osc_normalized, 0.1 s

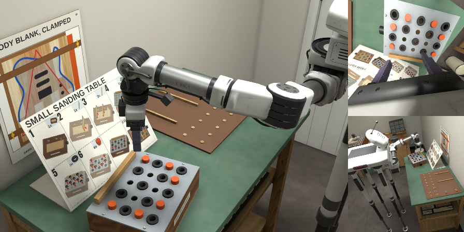R 599 457 1088, 1 0 -100, -59 81 -1, 80. Base. Camera 19 1117 1758, 47 -68 -57, -82 -57 0

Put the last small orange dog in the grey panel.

done
